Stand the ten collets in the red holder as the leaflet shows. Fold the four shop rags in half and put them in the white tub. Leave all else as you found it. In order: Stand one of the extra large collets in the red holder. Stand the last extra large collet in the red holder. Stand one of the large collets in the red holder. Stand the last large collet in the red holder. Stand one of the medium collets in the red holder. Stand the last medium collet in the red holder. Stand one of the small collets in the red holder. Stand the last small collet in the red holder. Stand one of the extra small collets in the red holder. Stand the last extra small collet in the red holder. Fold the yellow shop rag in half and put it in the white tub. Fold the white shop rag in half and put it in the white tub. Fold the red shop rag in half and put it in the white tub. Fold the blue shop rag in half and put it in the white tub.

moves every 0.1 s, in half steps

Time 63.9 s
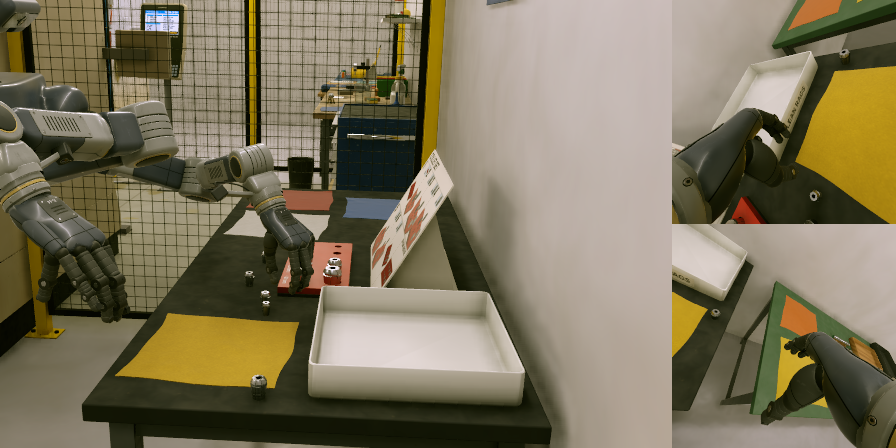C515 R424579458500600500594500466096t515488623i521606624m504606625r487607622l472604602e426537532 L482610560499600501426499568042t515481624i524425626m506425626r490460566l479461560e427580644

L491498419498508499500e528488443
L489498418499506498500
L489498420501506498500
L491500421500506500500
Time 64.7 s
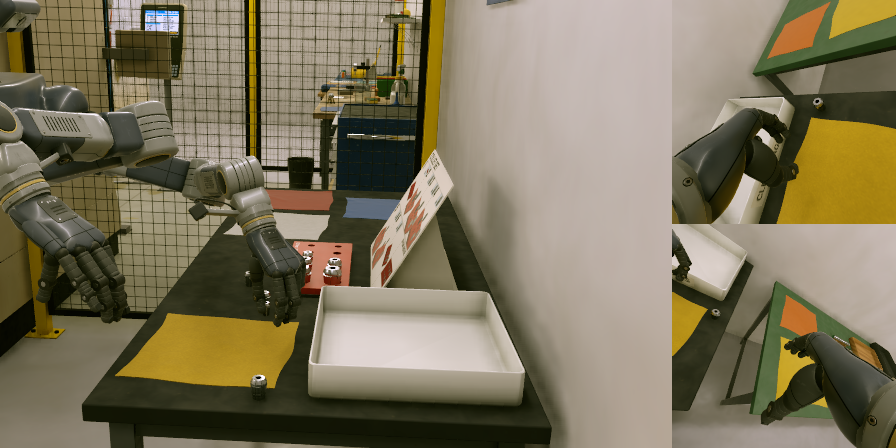C515 R424579458500600500594500466096t515488623i521606624m504606625r487607622l472604602e426537532 L478610522500600501435499576042t515481624i524425626m506425626r490460566l479461560e436575616

L489500420498506499500e503484430
L491498421498506499500
L491498421498506499500
L489498420499508498500
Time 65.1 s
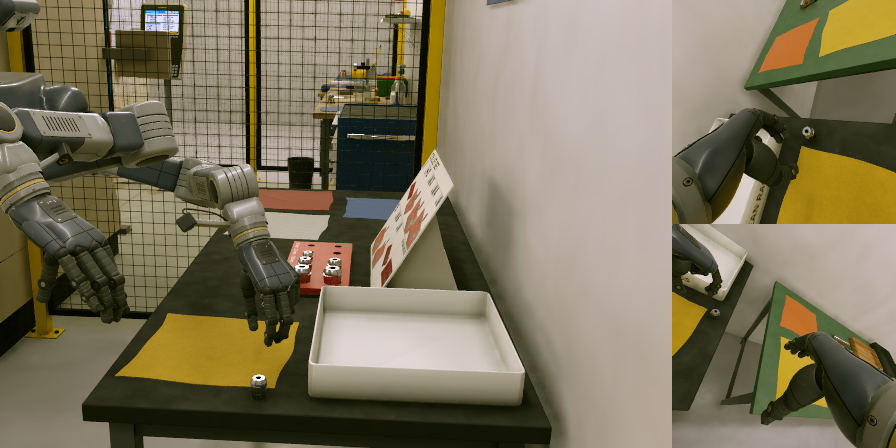C515 R424579458500600500594500466096t515488623i521606624m504606625r487607622l472604602e426537532 L477610504499600500438499579042t515481624i524425626m506425626r490460566l479461560e435572599

L490510431501508498500
L493528450500506500500
L495536472498504499500
L496536491
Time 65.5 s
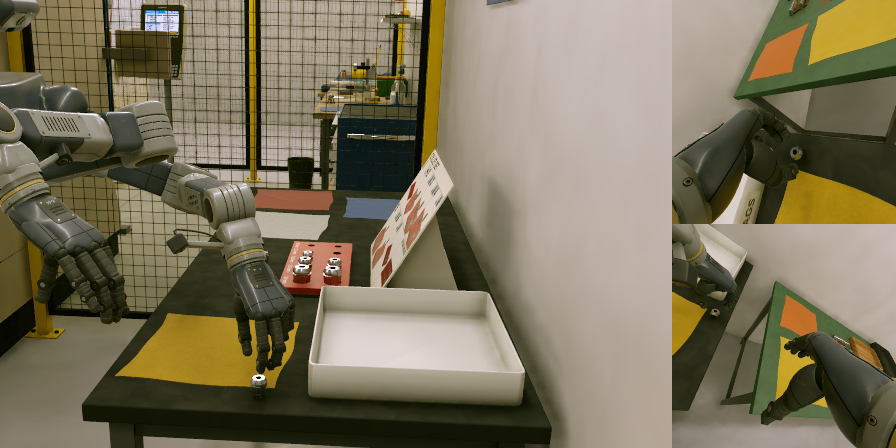C515 R424579458500600500594500466096t515488623i521606624m504606625r487607622l472604602e426537532 L475616493499600501442499581042t515481624i524425626m506425626r490460566l479461560e432572588

L499526502499502498500
L499510504
L498500501500500500500
L498498501
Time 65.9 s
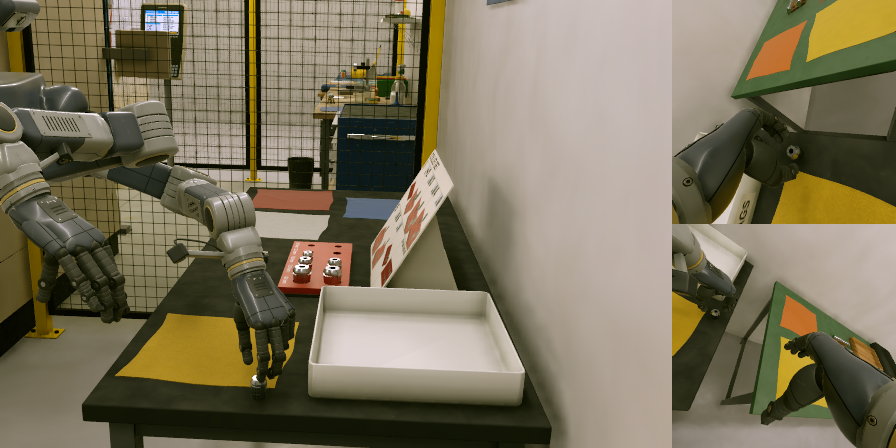C515 R424579458500600500594500466096t515488623i521606624m504606625r487607622l472604602e426537532 L476619494500600501443499582042t515481624i524425626m506425626r490460566l479461560e431574587

hold
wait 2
L498498506
hold
hold
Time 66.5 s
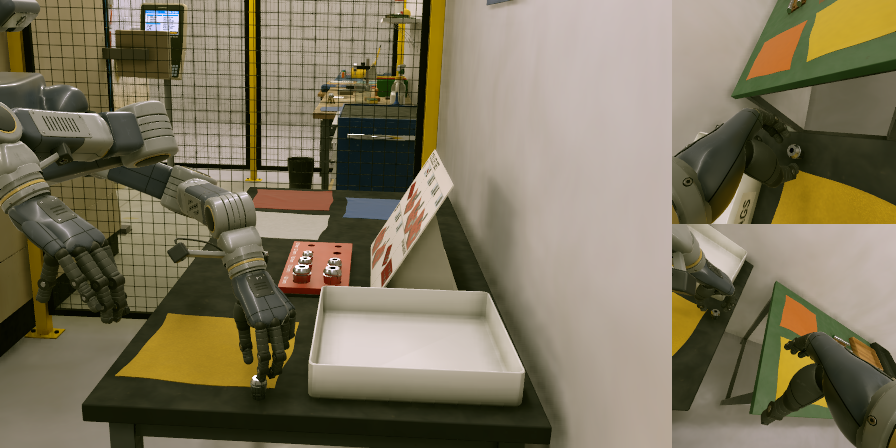C515 R424579458500600500594500466096t515488623i521606624m504606625r487607622l472604602e426537532 L476618494500600500443499582042t515481624i524425626m506425626r490460566l479461560e432574588

L497498503
hold
L497500503
L499510502
L500522500e497506497
L501528498498500499500e497508497
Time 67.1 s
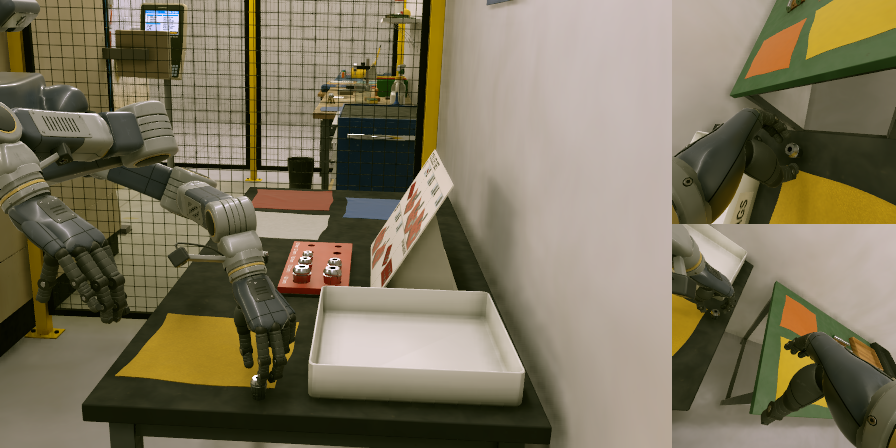C515 R424579458500600500594500466096t515488623i521606624m504606625r487607622l472604602e426537532 L476621494500600501443499582042t515481624i524425626m506425626r490460566l479461560e431575588

L501526498e495512496
L500516500e497506497
hold
hold
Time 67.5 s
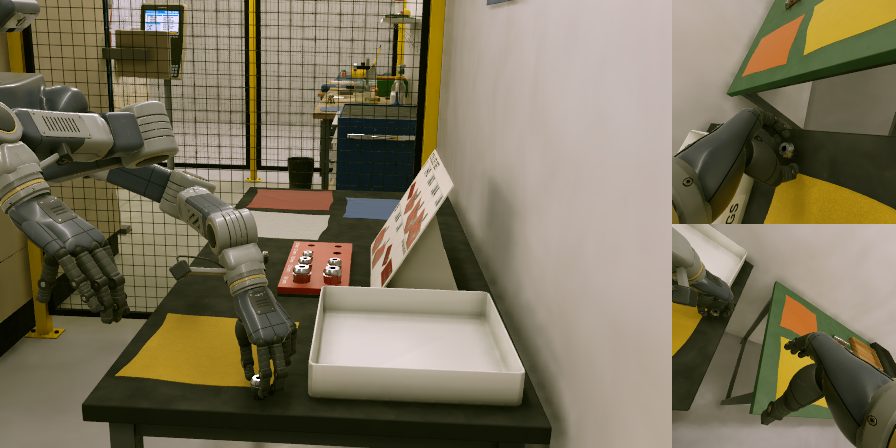C515 R424579458500600500594500466096t515488623i521606624m504606625r487607622l472604602e426537532 L476625494500600500442500582042t515481624i524425626m506425626r490460566l479461560e431576587

hold
Lt500497500i500504500m500504500
Lt500495500i500506500m500506500
hold
Lt500496500i500506500m500506500
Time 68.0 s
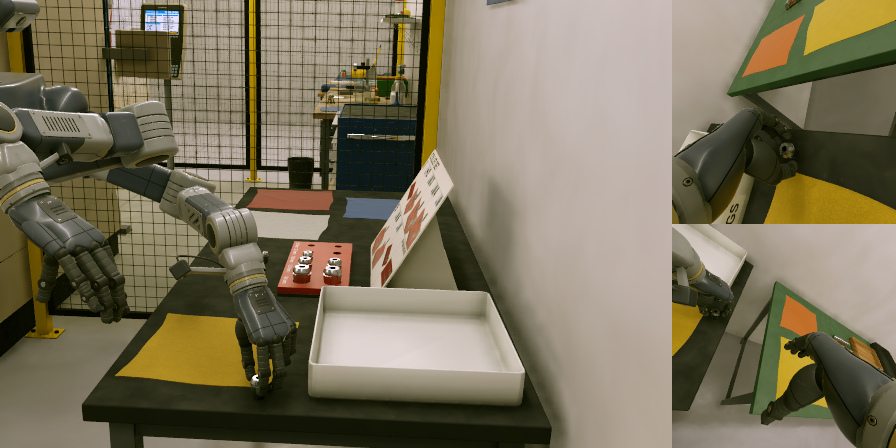C515 R424579458500600500594500466096t515488623i521606624m504606625r487607622l472604602e426537532 L476625493500600500442500582032t515477624i524430626m506431626r490460566l479461560e431576588

Lt500496500i500506500m500506500
Li500506500m500506500
Lt500496500i499506500m500506500
Lt500496500i499506500m500506500
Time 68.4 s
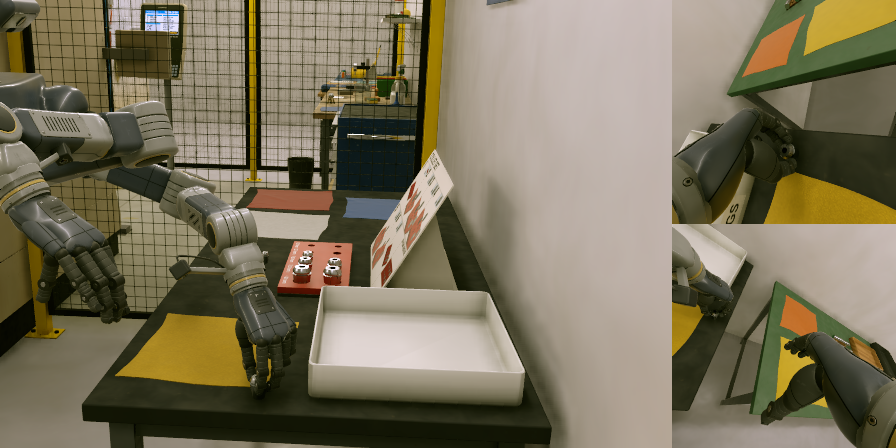C515 R424579458500600500594500466096t515488623i521606624m504606625r487607622l472604602e426537532 L476625493500600500442500582021t515473624i524437626m506438626r490460566l479461560e431576587

Lt500496500i500502500m500506500
L497500503t500496499i500503499m500502499
Lt501489497i499505498m500504497r500500498l500500498
Lt501483495i498509497m499507496r500500497
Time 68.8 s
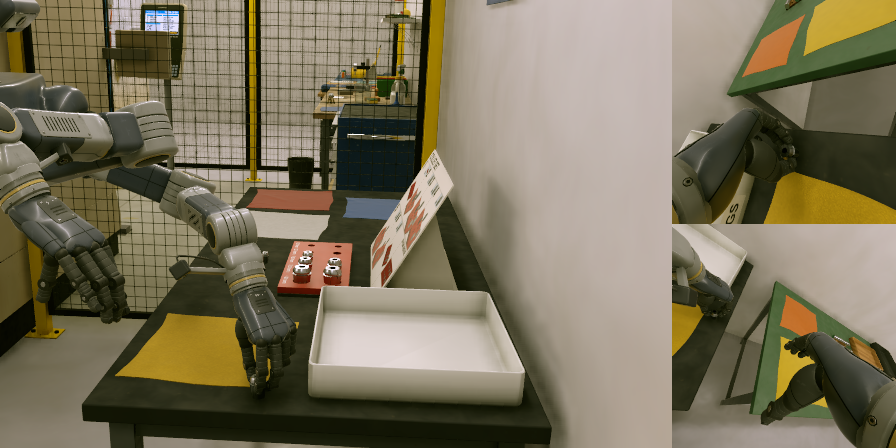C515 R424579458500600500594500466096t515488623i521606624m504606625r487607622l472604602e426537532 L476625493500600500442500582019t515472624i524438626m507439626r490460565l479461559e431576588

Lt501483495m499508496l501500497
Lt501483495i499510497m499509496r500500497
Lr500500497l501500498
Lr500500497l500500498
Lr500500497l500500498
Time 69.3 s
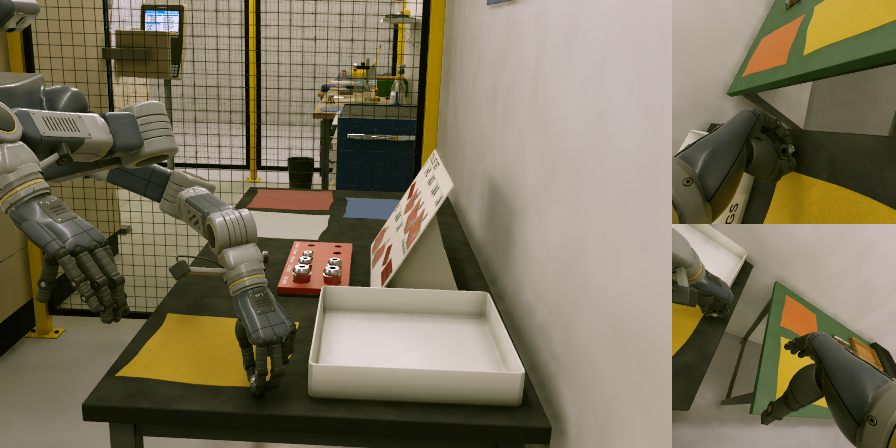C515 R424579458500600500594500466096t515488623i521606624m504606625r487607622l472604602e426537532 L476625494500600500442500582017t515471624i525439625m506439625r490460561l479461556e431576588

L498496501
L498484501r500499497l500499498
L499466502
L499446504
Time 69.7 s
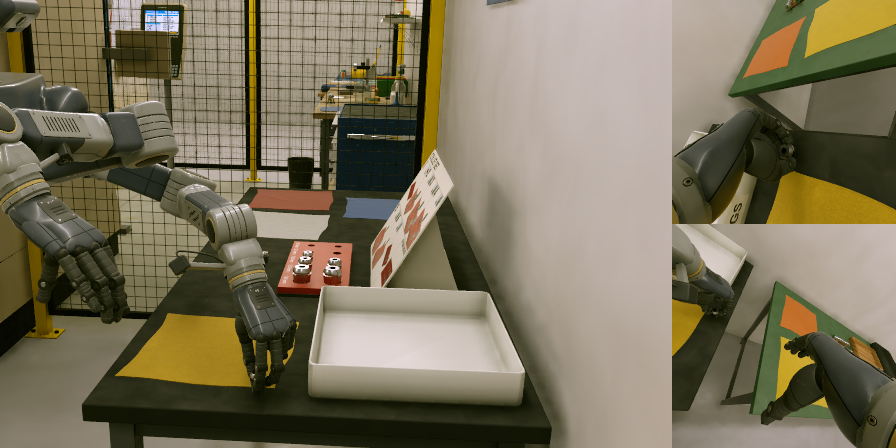C515 R424579458500600500594500466096t515488623i521606624m504606625r487607622l472604602e426537532 L476622493500600500442500582017t515471624i525439625m506440625r490459558l479460553e431575588

L498432506r500499498l500499498
L499432518500498500500
L503442534
L510466555500496500500t502483495r499499499l500499499
